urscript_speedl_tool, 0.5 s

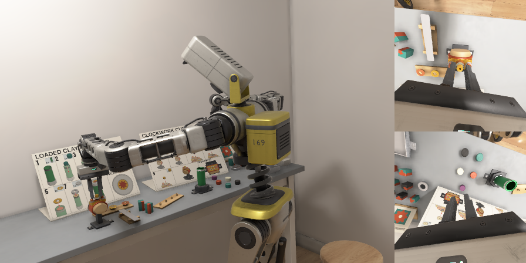R 73 450 1904, -1 100 -1, -42 -1 -91, 19. L -435 514 1462, 0 100 0, -88 0 -48, 23. Base. Camera 645, -2 20 98, 100 8 0

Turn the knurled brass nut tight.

speedl(in_tool([0.000, 0.000, 0.000, 0.00, 0.00, 0.00]), a=5) # right
rq_move(212) # right
speedl(in_tool([0.000, -0.001, 0.000, 0.00, 0.00, -1.97]), a=5) # left
rq_move(203) # left
set_base([0.000, 0.000, 0.000])
